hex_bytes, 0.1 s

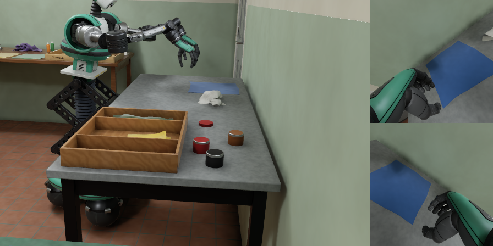R 21 333 1993, 1 100 5, 100 -1 -9, 38, tips 15 20 124, 21 73 125, 4 73 125, -13 74 122, -28 75 109. L 42 333 2232, -1 100 -6, -100 0 9, 38, tips 15 -20 125, 21 -73 126, 4 -73 126, -12 -74 122, -27 -76 109. Base. Camera 1325, 1 32 95, 100 -3 0

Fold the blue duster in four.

81989182A8008008009B48008008008008008008008008008008008008008008007E27748268008008009A4800800800800800800800800800800800800800800800800800800
